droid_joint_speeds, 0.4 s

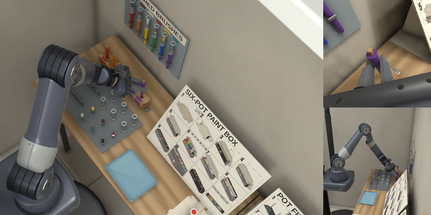R joints -28 48 97 -91 51 138, 586 81 128, 69 -52 -51, -60 -80 0, 14. Torso joints 510. Base. Camera 8 -443 1509, 37 27 -89, 74 -66 11

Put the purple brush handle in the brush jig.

[0.01, 0.15, -0.01, -0.16, 0.01, 0.19, 1.00, 0.000, 0.000, 0.000, 0.000]
